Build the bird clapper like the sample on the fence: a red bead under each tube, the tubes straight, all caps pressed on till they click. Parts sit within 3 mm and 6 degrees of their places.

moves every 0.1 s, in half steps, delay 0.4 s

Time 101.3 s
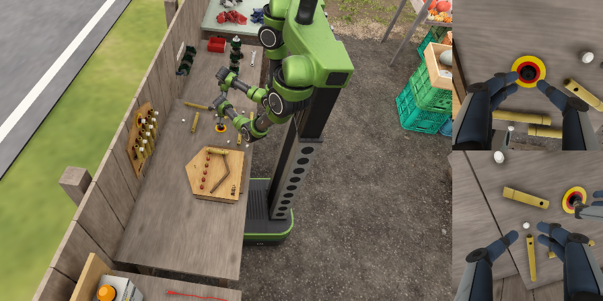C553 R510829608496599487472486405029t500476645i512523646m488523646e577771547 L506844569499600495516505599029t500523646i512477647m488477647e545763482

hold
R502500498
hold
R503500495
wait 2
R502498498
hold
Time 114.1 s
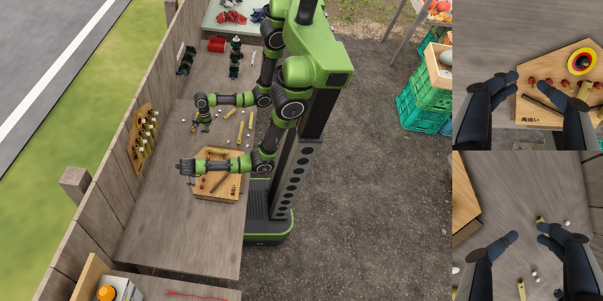C553 R471832549467592519423461551030t500476645i512523646m488522646e563772556 L470829452500600500516500599029t500524645i512477647m488477646e553772444

R492536517497486480500
R499518506
hold
hold
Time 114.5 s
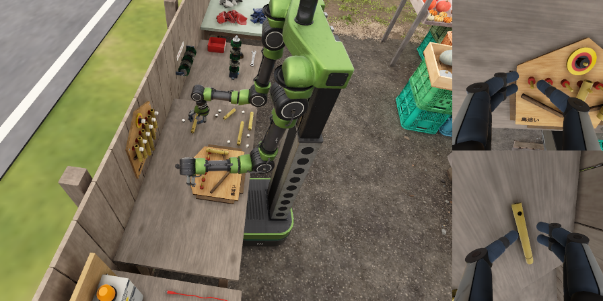C553 R464840569461592507410460519030t500476645i512523646m488522646e555772557 L470829452500600500516500599029t500524645i512477647m488477646e553772444

hold
hold
R500506500501502492500
R498512500500500484500
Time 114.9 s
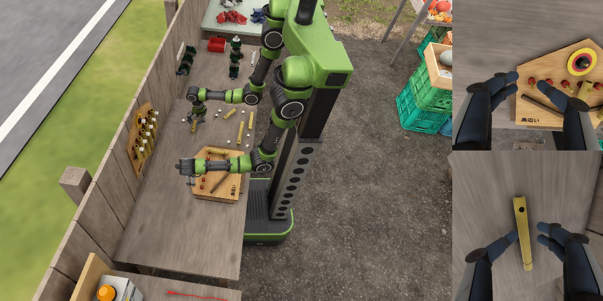C553 R463845571469595504406468514030t500476645i512523646m488522646e549771559 L469829452500600500516500599029t500524645i512477647m488477646e553772444

R496522501498500472500
R494526501495500466500
R496528501496500472500
R500526500497500482500t500503500i500496500m500497500
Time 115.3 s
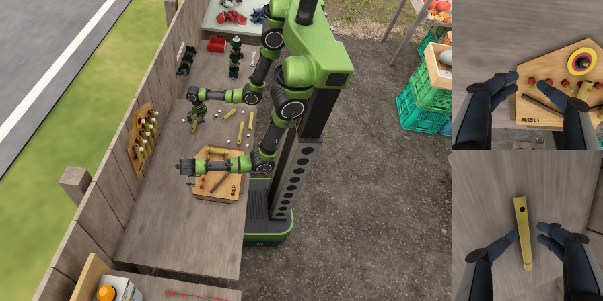C553 R463845571469595504406469514030t500476645i512523646m488522646e548771559 L470829452500600500516500599029t500524645i512477647m488477646e553772444

R502522500t500504500i500495500m500496500
R504514499
R502508500t500504500i500495500m500496500
Rt500504500i500497500m500496500
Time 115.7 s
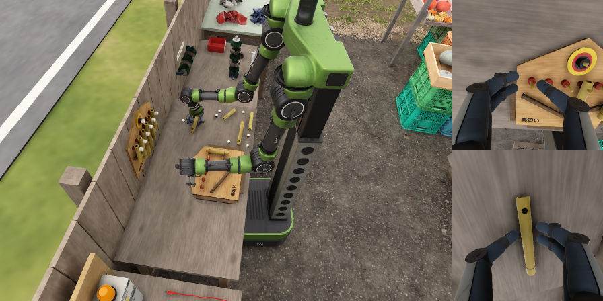C553 R462849571485599503402485515030t500476645i512523646m488522646e537768560 L469829452500600500516500599029t500524645i512477647m488477646e553772444

Rt500501500i500499500m500500501
Rt500505498i500496498m500497499
Rt500509496i500492497m500493497
R502496500t500511496i500491497m500491497
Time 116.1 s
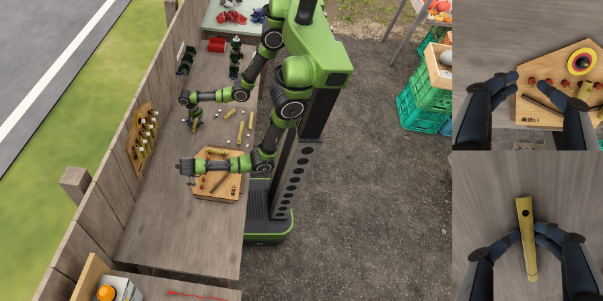C553 R463852571488599502402488515021t500480645i512518646m488518646e533767561 L470829452500600500516500599029t500524645i512477647m488477646e553772445

R504486499502500514500i500491497
R506468499504502528500
R511438492508504545500
R518408481510512555500
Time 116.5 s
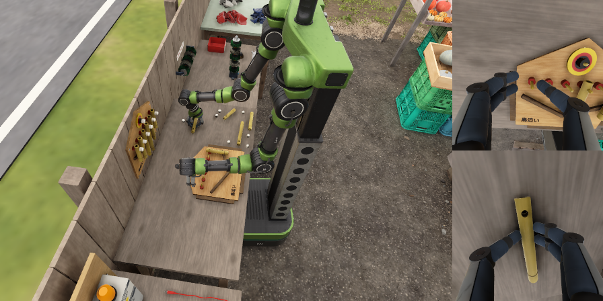C553 R462852571488599502402488515017t500482644i512516646m488517646e533767561 L469829452500600500516500599029t500524645i512477647m488477646e553772444

R533396445511530547500
R548404408508554529500
R559434374503578510500
R568466357497596496500
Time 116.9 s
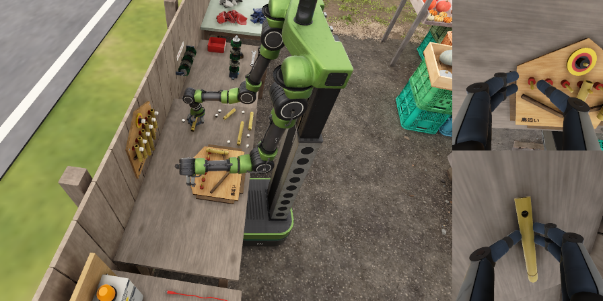C553 R463847571473596505405473515016t500483644i512516646m488516646e542770559 L469829452500600500516500599029t500524645i512477647m488477646e553772445

R570488353486604484500
R572496354474608475500
R570498357464608473500
R571498359458608476500
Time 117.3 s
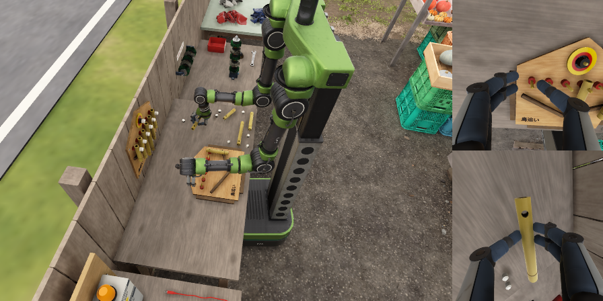C553 R469832557461590520419456540016t500483644i512516646m488516646e562772556 L470829452500600500516500599029t500524645i512477647m488477646e553772444

R572500354465606485500
R574500352477600491500
R569508361487584496500
R561516378492564499500
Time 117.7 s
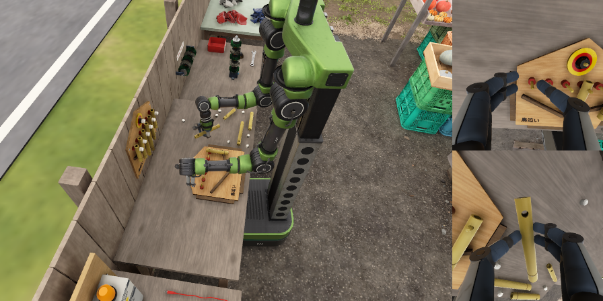C553 R480832534486596524453472584016t500483644i512516646m488516646e564772556 L469829452500600500516500599029t500524645i512477647m488477646e553772444

R544528413496542499500
R529532445
R514526474498510500500
hold
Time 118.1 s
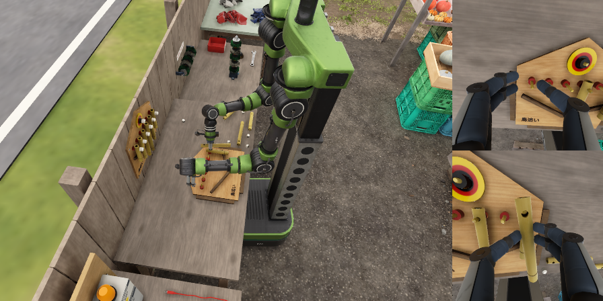C553 R492832511501599516501484599016t500483644i512516646m488516646e569772558 L470829452500600500516500599029t500524645i512477647m488477646e553772444

R504506497
hold
hold
hold
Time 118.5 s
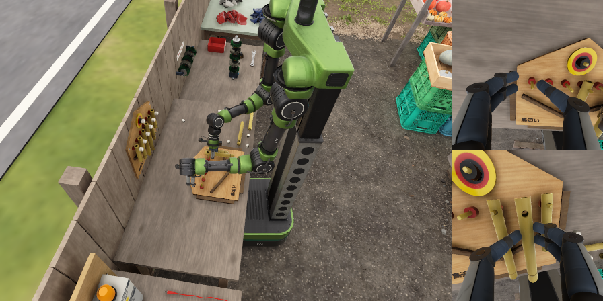C553 R496837502503599515515485598016t500483644i512516646m488516646e569772560 L469829452500600500516500599029t500524645i512477647m488477646e553772444

R500504502500502500500
R500506502
R502510502500504500500
R502510500
R502512500
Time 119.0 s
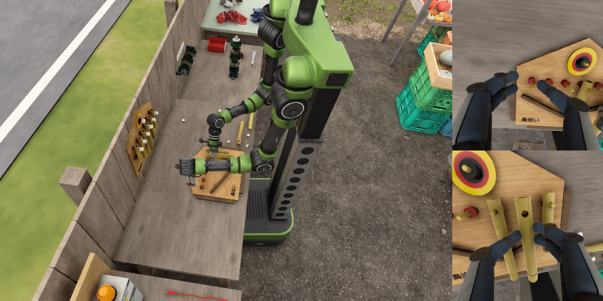C553 R496837502503599514515485598016t500483644i512516646m488516646e569772560 L470829452500600500516500599029t500524645i512477647m488477646e553772444

R502514500
R502522500
R502528502
R502534502
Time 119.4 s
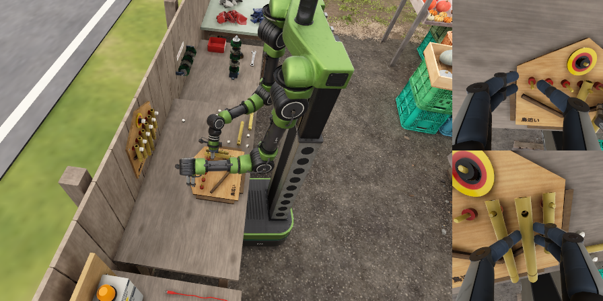C553 R496839502503599514517485598016t500483644i512516646m488516646e569772560 L469829452500600500516500599029t500524645i512477647m488477646e553772444

R502534502t500507498i500493498m500494498
R502526500t500503499i500498499m500498499
R502516500t500499500i500501500m500501500
Rt500498500i500502500m500502500
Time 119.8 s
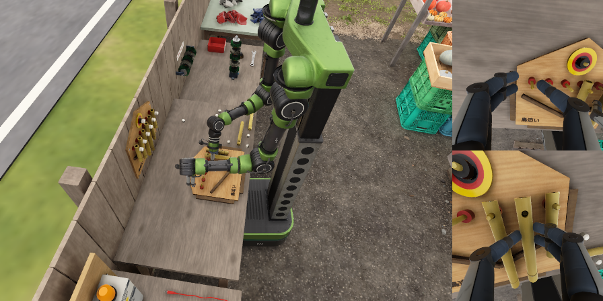C553 R496843502503599514517485598016t500483644i512516646m488516646e569772559 L469829452500600500516500599029t500524645i512477647m488477646e553772444

R502498500
R502480500
R499458504t500498500i500502500m500502500
R487430522498502500500
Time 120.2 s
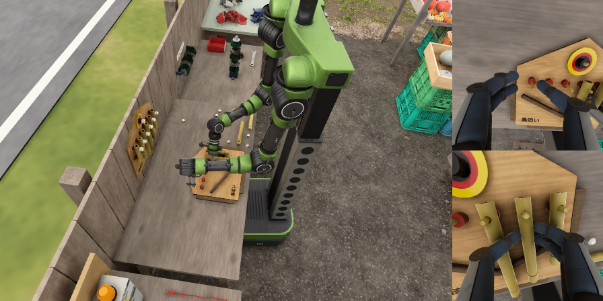C553 R496847502503599514517485598019t500482644i512517646m488518646e568772559 L469829452500600500516500599029t500524645i512477647m488477646e553772444

R471414549t500498500i500504500m500503500
R447426584496506501500t500498500m500503500
R429454613496508501500t500498501
R416480633494510503500t500498501i500502501
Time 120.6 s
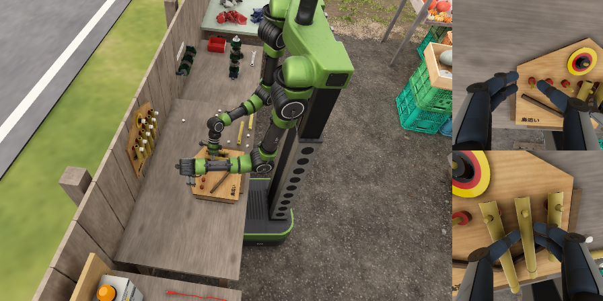C553 R496843502503599514517486598022t500479644i512519646m488519646e568772559 L469829452500600500516500599029t500524645i512477647m488477646e553772444

R411494640494512503500
R409498642494514503500
R410500644494514503500
R408500645494514503500
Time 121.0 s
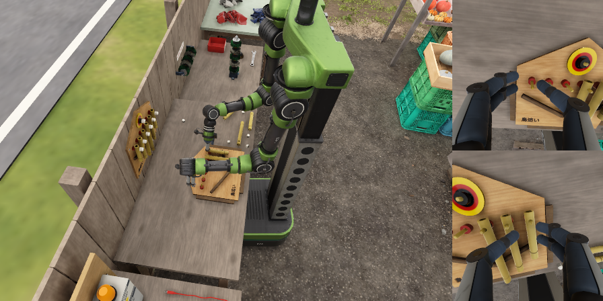C553 R488833515503599511520488597028t500477645i512522646m488522646e570772559 L470829452500600500516500599029t500524645i512477647m488477646e553772444

R408500645494514503500
R408498645492514503500
R408500645495514505500
R409508642495514505500
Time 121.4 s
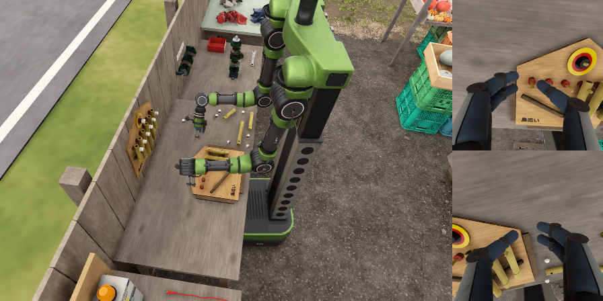C553 R473832538503600507527492596029t500476645i512523647m488522646e564772556 L469829452500600500516500599029t500524645i512477647m488477646e553772444

R414520635497512505500
R428538617496510503500
R444554591498508502500
R466558557498506502500
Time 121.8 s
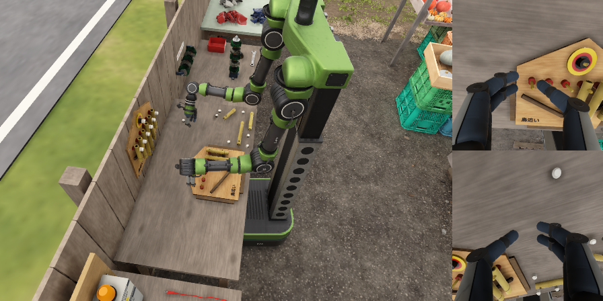C553 R457833561502600503535497594029t500476645i512523647m488522646e550771559 L469829452500600500516500599029t500524645i512477647m488477646e553772444

R482552531
R495534511
hold
R502504500
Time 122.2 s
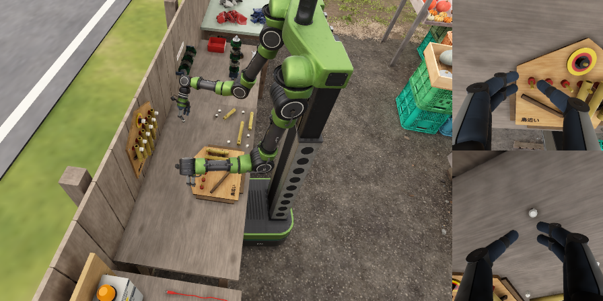C553 R446839579501600500540500592029t500476645i512523647m488522646e534767566 L469829452500600500516500599029t500524645i512477647m488477646e553772444

hold
hold
R498514502
R496528503
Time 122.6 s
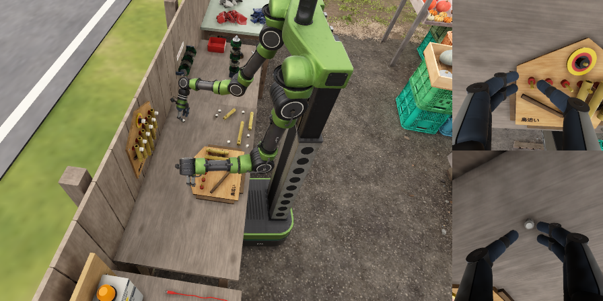C553 R444845582500600500541500591029t500476645i512523647m488522646e530765569 L470829452500600500516500599029t500524645i512477647m488477646e553772445

R496540503
R500540500t500504500i500495500m500497501
R502530500t500511500i500489500m500490501
R502518500t500506498i500495498m500496499
R502510500t500502500i500497500m500497500
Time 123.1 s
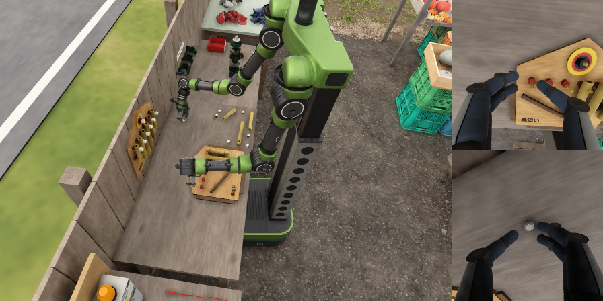C553 R444847582500600500541500591029t500476645i512523647m488522646e528765569 L470829452500600500516500599029t500524645i512477647m488477646e553772445

Rt500502499i500498499m500497499
Rt500511497i500491498m500490498
Rt500519492i500485494m500484494
Rt500520490i500483493m500483493
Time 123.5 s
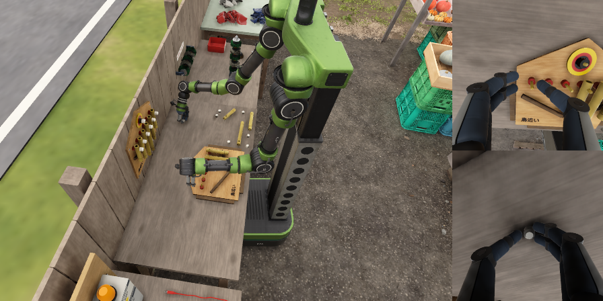C553 R443852582500600500541500591015t500484645i512516647m488517647e526763571 L469829452500600500516500599029t500524645i512477647m488477646e553772445

Rt500517491i500486494m500485493
Rt500515493m500485494
R502494500t500514494i500487495
R502478500
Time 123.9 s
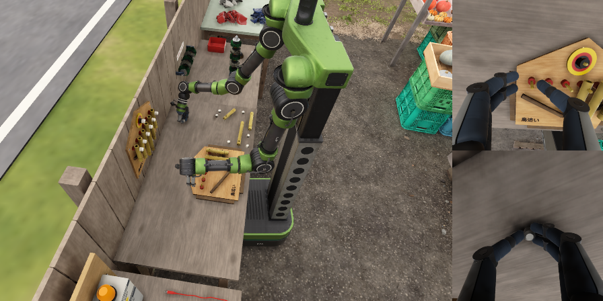C553 R443853582500600500541500591009t500487644i512513646m488514646e525763571 L470829452500600500516500599029t500524645i512477647m488477646e553772444

R504454497
R510418488t500513494i500488495m500486494
R520392471502500500500
R544394437t500513495
